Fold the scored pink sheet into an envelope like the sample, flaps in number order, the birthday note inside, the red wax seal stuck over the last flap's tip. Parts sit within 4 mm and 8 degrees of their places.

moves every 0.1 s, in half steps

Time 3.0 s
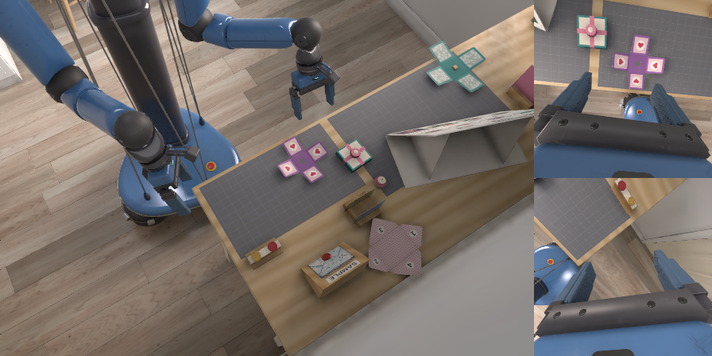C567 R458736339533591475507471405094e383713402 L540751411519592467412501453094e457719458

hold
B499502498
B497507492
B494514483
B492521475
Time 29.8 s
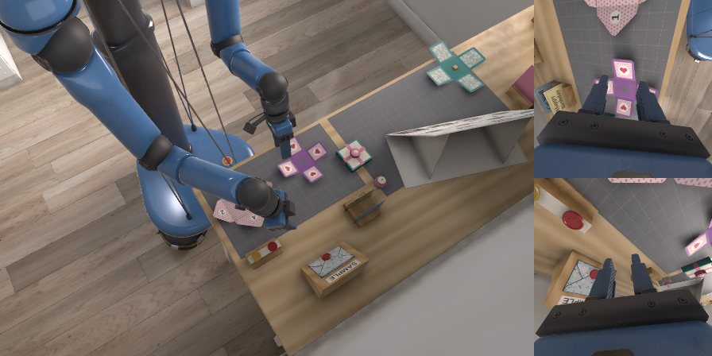C567 R527776338547588506492498600028e433747373 L519774390517594470466534588046e475753471

R604480564517434447500
R604486560513442447500
R598494547510454452500
R575512519506474471500
R549526492
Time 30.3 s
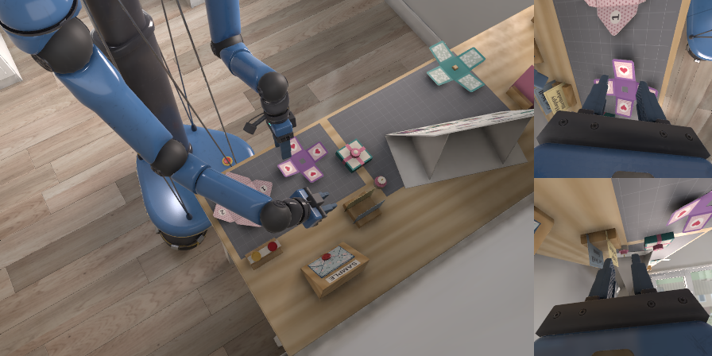C567 R553774350568561541447501585028e444741366 L519774390517594470466534588046e475753471

R523520488
hold
R500500500500500500500
R499500502
R502502501
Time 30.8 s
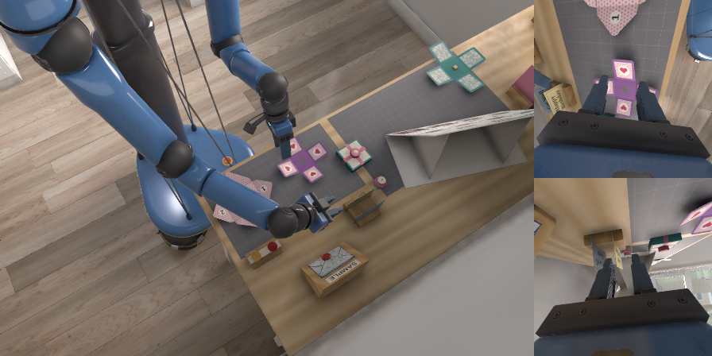C567 R556776349568560542447502585028e447739364 L519774390517594470466534588046e475753471

R517512499
R533520496
R538524502
R539528509
R533526515
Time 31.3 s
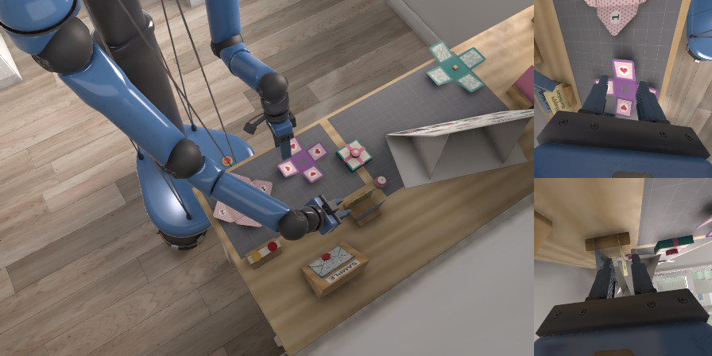C567 R564782349568560542447501585028e455733362 L519775390517594470466534588046e475753471

R526520515
R514512511
R505504503
hold
hold
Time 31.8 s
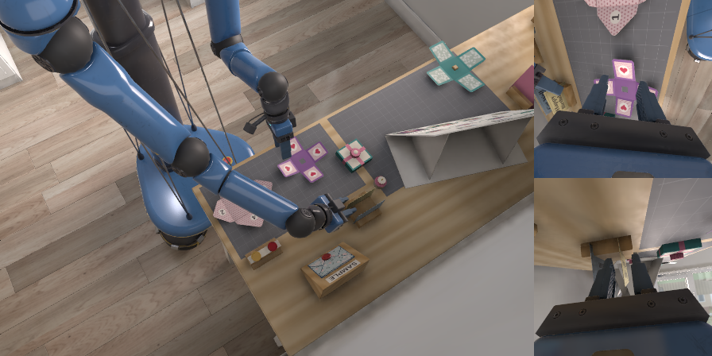C567 R568785351568560542447502585028e459730362 L519774390517594470466534588046e475753471

R498498499500500500472
hold
hold
hold
hold
hold
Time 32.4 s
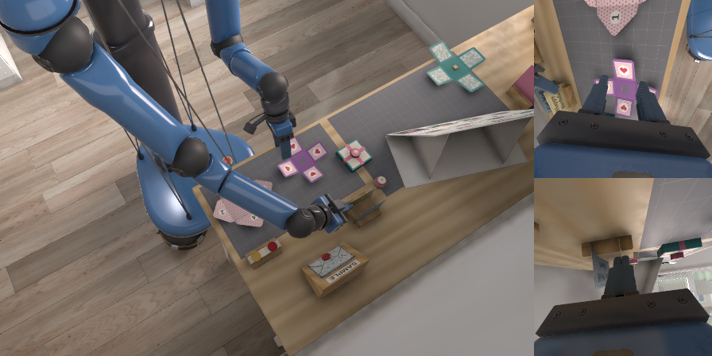C567 R568785351568560542447502585000e458730362 L519775390517594470466534588046e475753471

hold
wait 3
R499492502e500492500 L500492500e500492500
R499478502e500478500 L500478500e500478500
R499462502e501464498 L499462502e500464500
R499452502e500460500 L499452502e501458498
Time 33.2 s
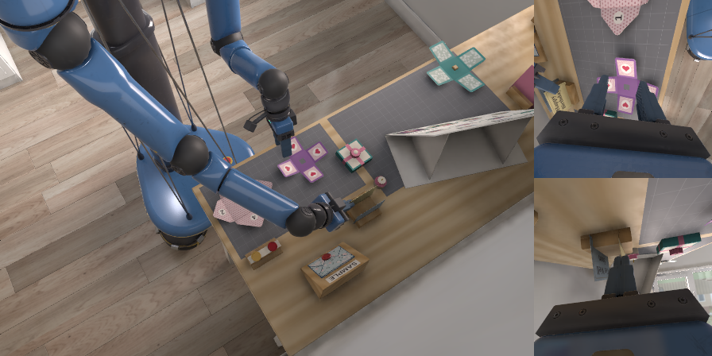C567 R568781351568560542447502585000e458726362 L519770390517594470466534588046e475749471

R499446502e497460501 L499446502e503458495
R500452500e498460499 L500454500e501460498
R500456500e500460500 L500458500e501460498
R500460500e500460500 L500462500e500460500
R500460500e500458500 L500460500e500460500
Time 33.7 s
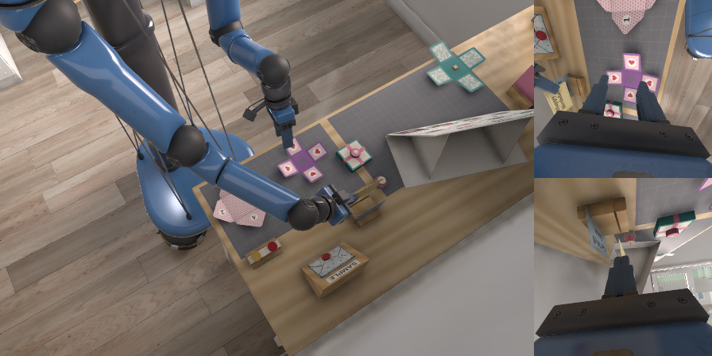C567 R567768351568560542447501585000e458715362 L519757390517594470466534588046e475738470

R500460500e501458498 L497460501e500460500
R500460500e501458498 L498460499e500460500
R500462500e501458498 L500462500e499460502
R500468500e501458498 L500470500e497460505
R500482500e504466498 L500482500e496470507
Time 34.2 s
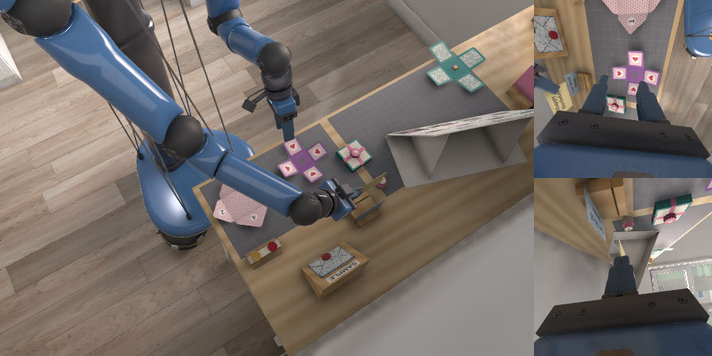C567 R568758351568560542447502585000e458703362 L519747390517594470466534588046e475727471

hold
hold
hold
L500498500
hold
